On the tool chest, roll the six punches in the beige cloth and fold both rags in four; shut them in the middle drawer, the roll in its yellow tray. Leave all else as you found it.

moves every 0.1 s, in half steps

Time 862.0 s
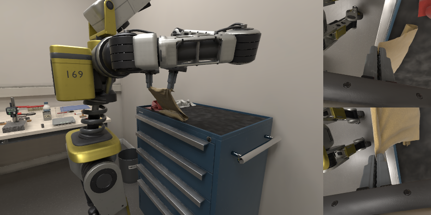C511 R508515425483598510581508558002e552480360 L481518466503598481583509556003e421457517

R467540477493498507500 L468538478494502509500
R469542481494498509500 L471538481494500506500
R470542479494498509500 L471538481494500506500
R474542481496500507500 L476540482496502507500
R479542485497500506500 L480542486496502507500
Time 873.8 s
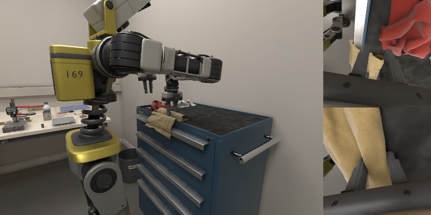C511 R514554459500600500582500557033e542495393 L479528499510598485582500557026e402470521

hold
hold
hold
hold
hold
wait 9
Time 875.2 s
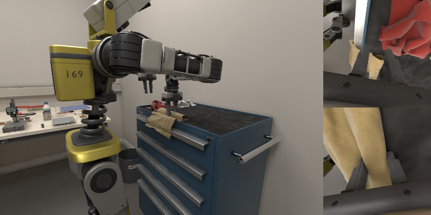C511 R514554459500600500582500557034e542495393 L479528499510598485582500557026e402470521

R503490503
R504480504
R506474506501500499500
R504472504
R504470504
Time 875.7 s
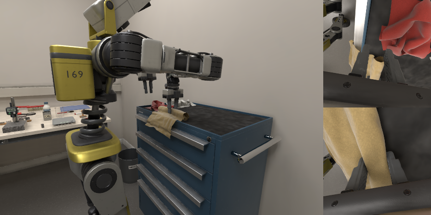C511 R515550460500600500582500557034e543493393 L479528499510598485582500557026e402470521

R506470506
R514460508
R523452514
R529448516
R529450516
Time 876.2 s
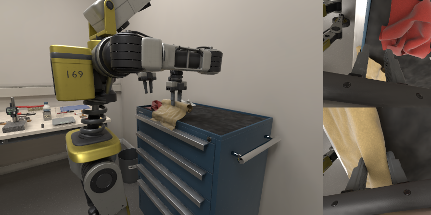C511 R521539463500600500582500557034e542488394 L479528499510598485582500557026e402470521

R527450515
R529452514
R527452515
R530452515
R541458506
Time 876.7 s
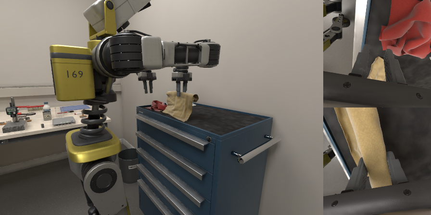C511 R529527467500600500582500557033e541481397 L479528499510598485582500557026e402470521

R551464496
R556468491
R558468492
R556468493
R555470492
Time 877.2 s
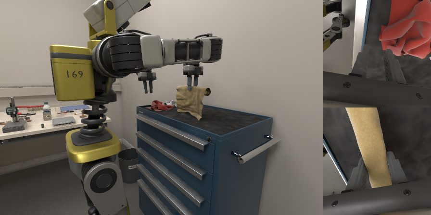C511 R544519466500600500582500557033e542477395 L479528499510598485582500557026e402470521

R555468492
R556470491
R555480478
R553490465
R552496458
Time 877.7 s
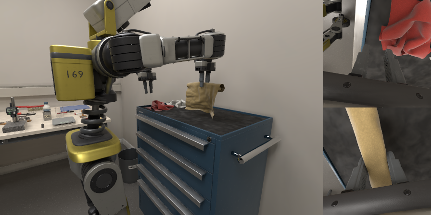C511 R559514460500600500582500557033e543474392 L479528499510598485582500557026e402470521

R549498458
R550498460
R550496460
R552496458
R552496458
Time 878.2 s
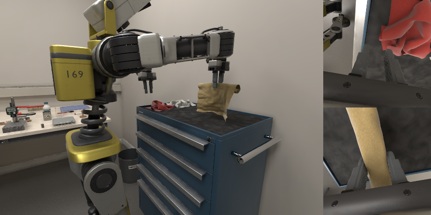C511 R573514448500600500582500557033e547475383 L479528499510598485582500557026e402470521

R550496460
R546496461
R529496475
hold
hold
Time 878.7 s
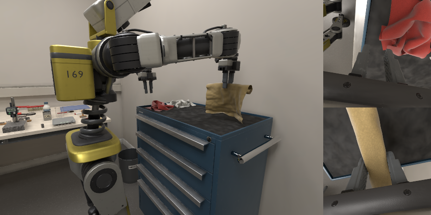C511 R581514442500600500582500557033e548475379 L479528499510598485582500557026e402470521

hold
hold
hold
hold
hold
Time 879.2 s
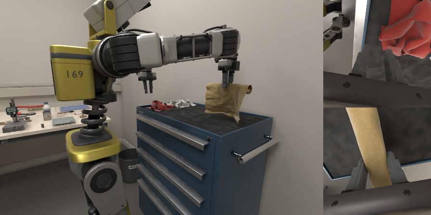C511 R581514442500600500582500557033e548475380 L479528499510598485582500557026e402470521

hold
hold
hold
hold
hold
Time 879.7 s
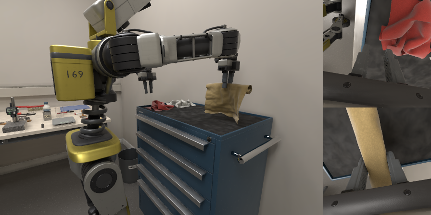C511 R581514442500600500582500557033e548475380 L479528499510598485582500557026e402470521

hold
hold
hold
hold
hold
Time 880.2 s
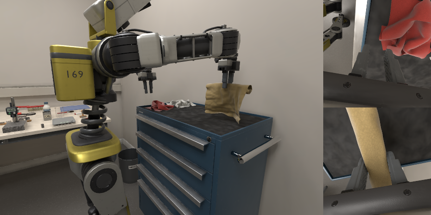C511 R581514442500600500582500557033e548475380 L479528499510598485582500557026e402470521

hold
hold
hold
hold
hold
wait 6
